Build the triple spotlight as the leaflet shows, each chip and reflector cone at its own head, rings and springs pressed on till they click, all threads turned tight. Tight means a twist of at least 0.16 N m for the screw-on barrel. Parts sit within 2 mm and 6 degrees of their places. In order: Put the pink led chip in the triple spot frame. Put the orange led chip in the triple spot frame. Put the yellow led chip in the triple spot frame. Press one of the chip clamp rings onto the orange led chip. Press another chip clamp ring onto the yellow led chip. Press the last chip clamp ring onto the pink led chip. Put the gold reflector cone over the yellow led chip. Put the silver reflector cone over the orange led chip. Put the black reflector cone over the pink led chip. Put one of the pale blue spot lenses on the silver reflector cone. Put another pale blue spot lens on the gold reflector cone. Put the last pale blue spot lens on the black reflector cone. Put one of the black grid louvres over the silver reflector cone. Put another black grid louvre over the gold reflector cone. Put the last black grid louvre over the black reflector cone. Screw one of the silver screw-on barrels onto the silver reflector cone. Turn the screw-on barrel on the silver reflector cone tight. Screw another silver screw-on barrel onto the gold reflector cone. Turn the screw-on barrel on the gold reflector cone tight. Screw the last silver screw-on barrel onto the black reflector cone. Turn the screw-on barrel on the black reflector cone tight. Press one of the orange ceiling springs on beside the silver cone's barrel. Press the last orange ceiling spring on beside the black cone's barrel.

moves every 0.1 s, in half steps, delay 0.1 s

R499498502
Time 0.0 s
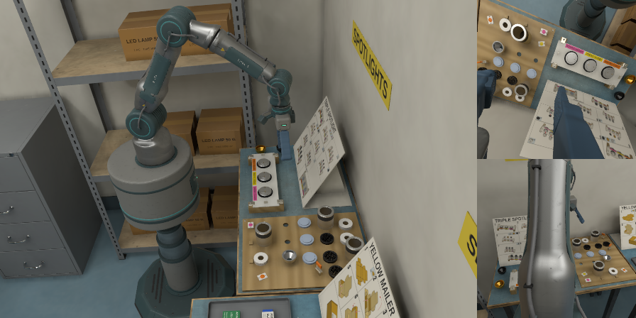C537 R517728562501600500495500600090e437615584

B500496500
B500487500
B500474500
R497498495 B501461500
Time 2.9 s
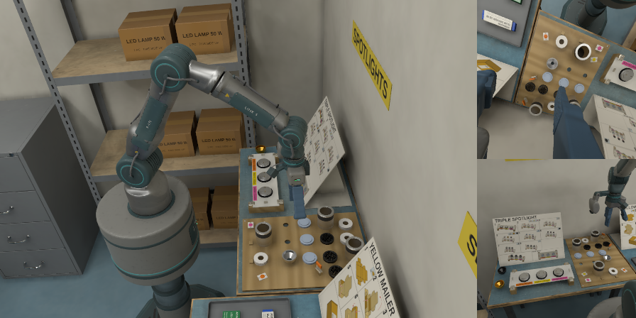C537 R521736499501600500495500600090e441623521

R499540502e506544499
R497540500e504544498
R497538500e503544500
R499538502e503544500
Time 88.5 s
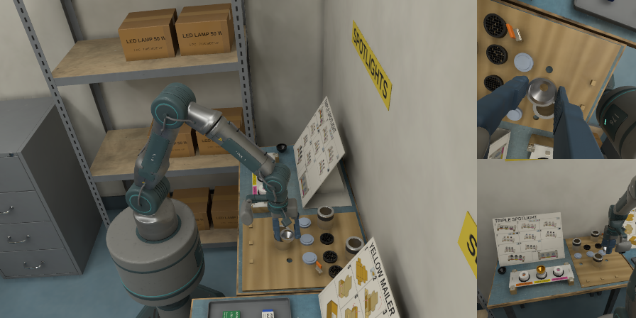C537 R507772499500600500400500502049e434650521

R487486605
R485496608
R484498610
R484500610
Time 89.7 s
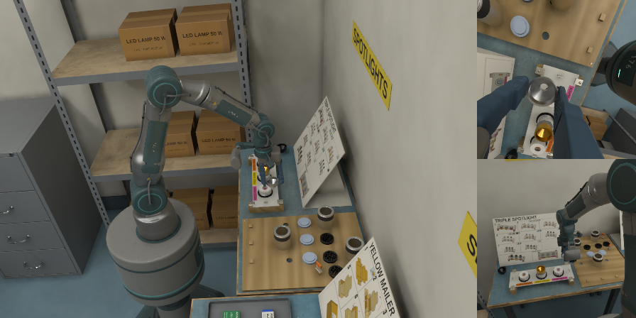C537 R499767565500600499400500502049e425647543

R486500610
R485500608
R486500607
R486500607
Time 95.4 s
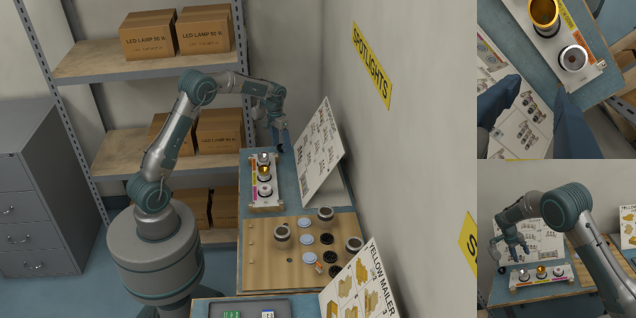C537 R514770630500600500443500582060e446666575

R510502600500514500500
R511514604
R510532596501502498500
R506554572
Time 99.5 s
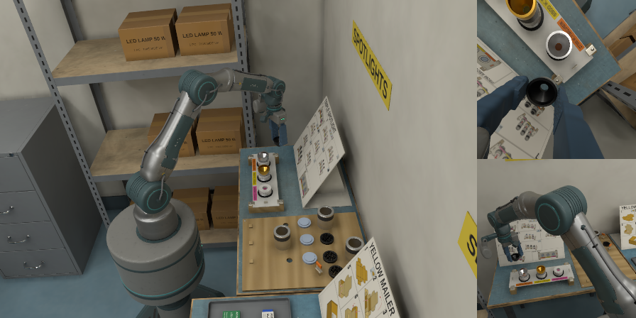C537 R514768633500600501451499587049e445666577

R471496395
R469496395
R463496396
R459498398
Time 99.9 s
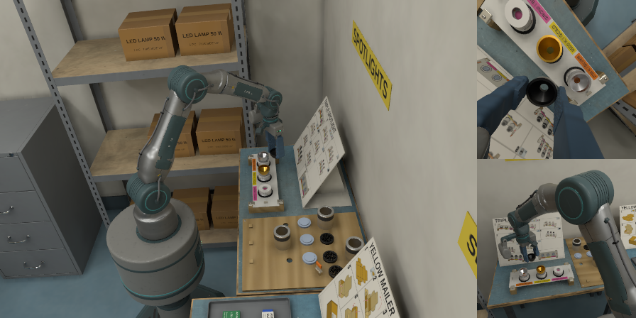C537 R508768611500600501451499587049e439657564

R455500400
R455504402499500502500
R459516411
R466528424
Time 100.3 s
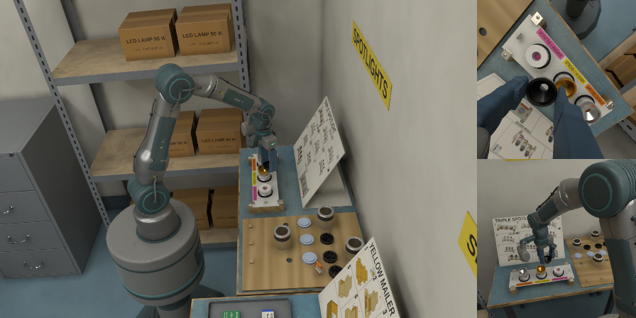C537 R500768590500600501451499587049e430650553

R478534451
R488532477
R493520492
hold
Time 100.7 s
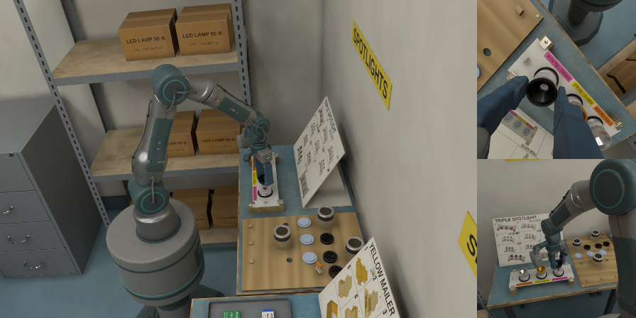C537 R495775580499600500451499587049e429649550

hold
hold
R500500497
R500504497
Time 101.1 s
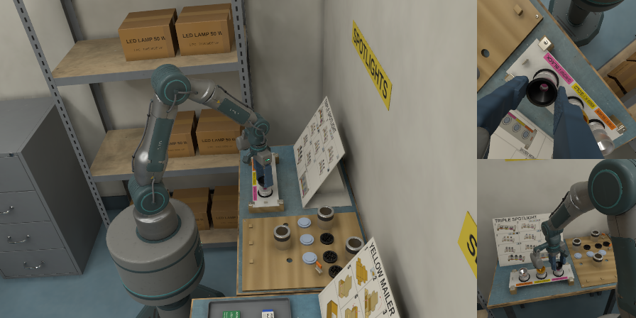C537 R495776579500600500451500587049e430649550

R500508497
R498510499
R498510499
R498508499
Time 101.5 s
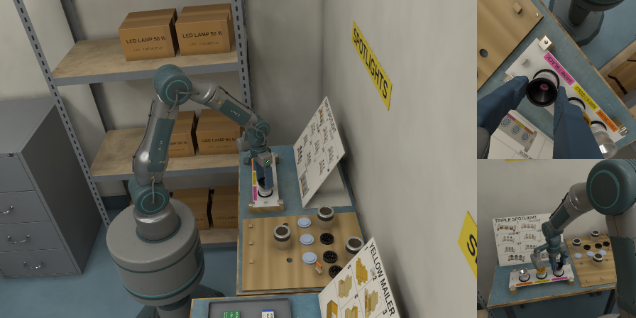C537 R495778579499600500451500587049e431650551

R498504499
R497502500500500500510
R497500500500500500508
hold
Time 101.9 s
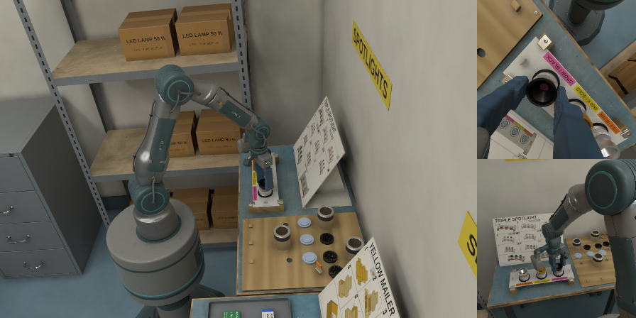C537 R495780579500600500451500587049e432650551

hold
hold
hold
R498480499
R498464499
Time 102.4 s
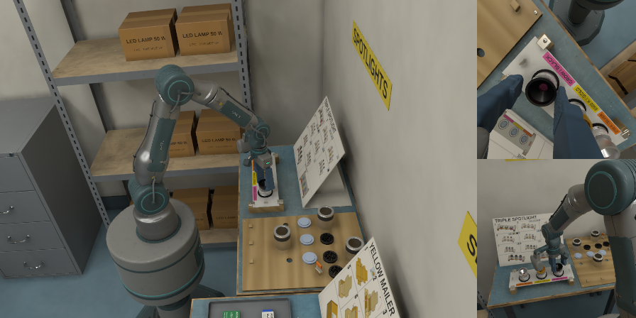C537 R495780579499600500451500587057e432650551

R506454487500492500500
R518458468500480500503
R535470446502460501500
R546484429503440503500
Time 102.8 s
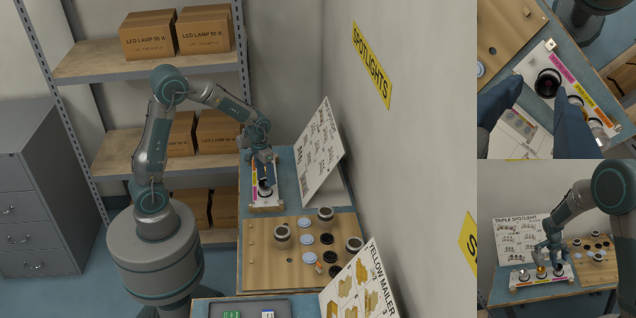C537 R496772577500600500445500584057e428648548

R549494424505428504500
R546496427502424504500
R541498433502422504500
R539498436500422503500
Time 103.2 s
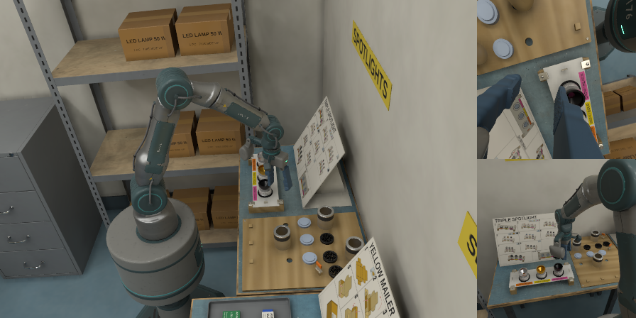C537 R506770562497600502413496549060e434650543

R539498436500422503500
R540498434500422503500
R544500430499424504500
R546504427499424504500
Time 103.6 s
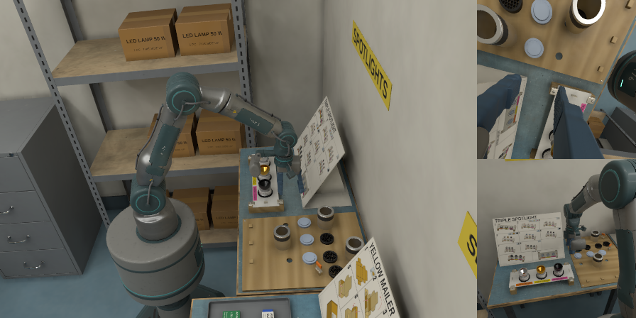C537 R515770549493600500400493495060e441653539

R546512427499432502500
R542522431497444500500
R529528454497466500500
R514528476
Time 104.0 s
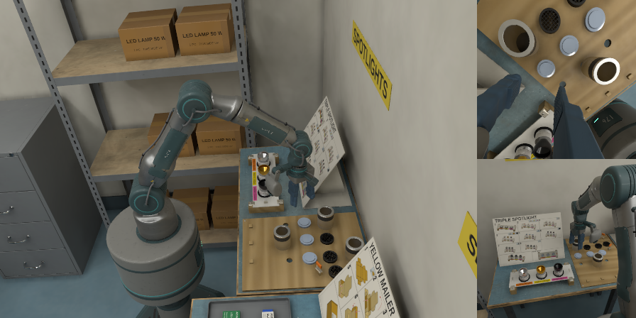C537 R525773534492600496415491449060e450658535

R503518493
hold
hold
hold
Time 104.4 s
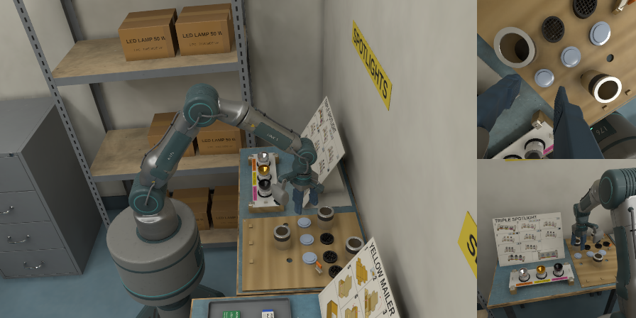C537 R527777530492600495418490444060e453660534

hold
hold
R499498502
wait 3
R496510499
R494524498
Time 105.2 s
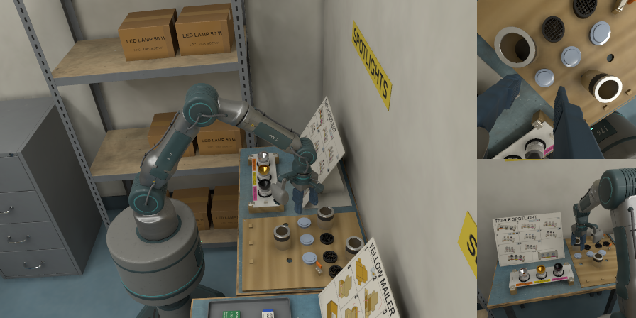C537 R527777531492600495418490444060e453660534

R494538498
R496544499
R497550500
R497550500
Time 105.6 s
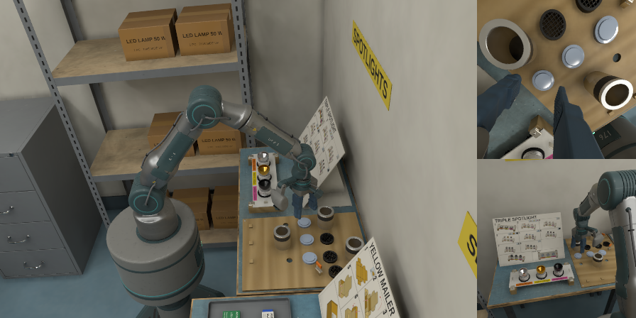C537 R526785530492600495418490444060e456663534

R497544500
R500536500
R500524500
R502514501
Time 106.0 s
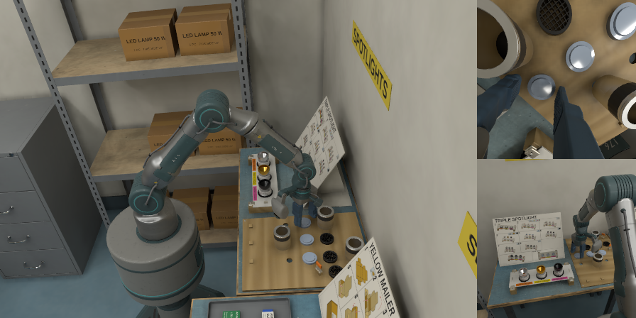C537 R526795530492600495418490444060e461667534

R499506502
hold
hold
R499498502500498500484
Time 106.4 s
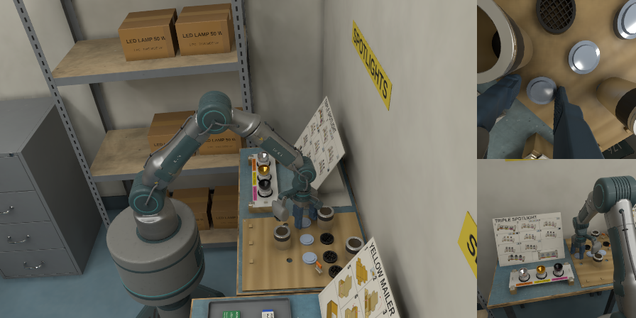C537 R527797531492600495417490444060e462668534

hold
R497498500500500500500
hold
hold
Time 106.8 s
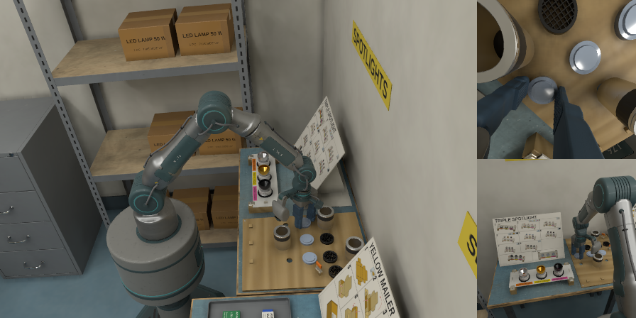C537 R527797531492600495418491444048e462668534

R498498499
hold
hold
R497474500
R497448500
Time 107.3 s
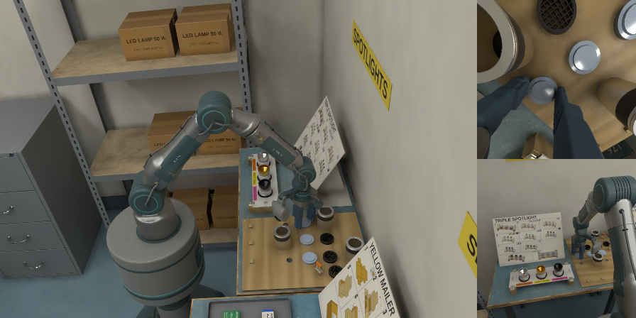C537 R527797531492600495418491444048e462668534

R497416503
R497402507
R488400531
R476416558
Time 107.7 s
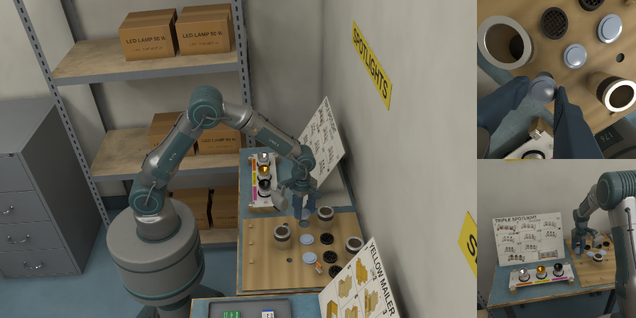C537 R526782531493600495418491444048e455661534

R466444583
R462470598
R459488606
R458496607
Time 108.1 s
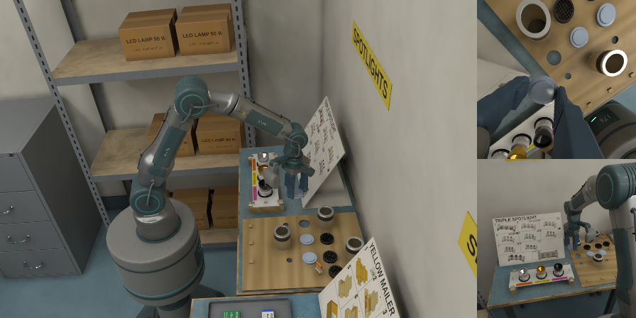C537 R521770547493600494418490444048e445655540

R456498606
R457498604
R457498604
R459498606
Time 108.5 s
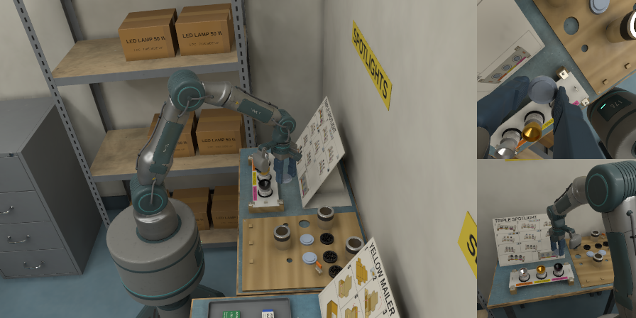C537 R512770569492600494418490444048e441654549

R459498606
R459498606
R457498604
R457500604
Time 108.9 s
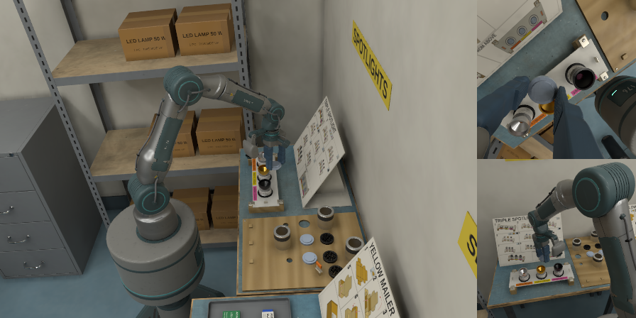C537 R504769591492600494418490444048e438654557

R460502598
R464502589
R473506568
R482508545
